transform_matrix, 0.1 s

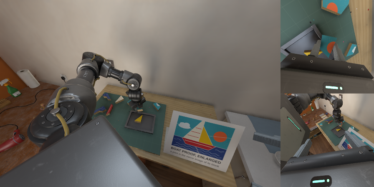R 323 -60 1398, -9 91 -41, 100 9 0, 110. L 451 442 1024, 26 16 -95, 95 -20 23, 40. Base. Camera 107 61 1633, 51 54 -67, 73 -69 0
right matrix: -0.037 0.996 -0.087 0.323 0.409 0.094 0.907 -0.060 0.912 -0.002 -0.411 1.398; gripper: 0.110
left matrix: 0.152 0.953 0.263 0.451 0.968 -0.197 0.155 0.442 0.200 0.231 -0.952 1.024; gripper: 0.040
base: 0.000 0.000 0.000

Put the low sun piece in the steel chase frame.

right matrix: -0.036 0.996 -0.087 0.324 0.409 0.094 0.908 -0.060 0.912 -0.003 -0.411 1.398
left matrix: -0.108 0.984 0.144 0.428 0.979 0.081 0.187 0.435 0.172 0.161 -0.972 1.022; gripper: 0.030
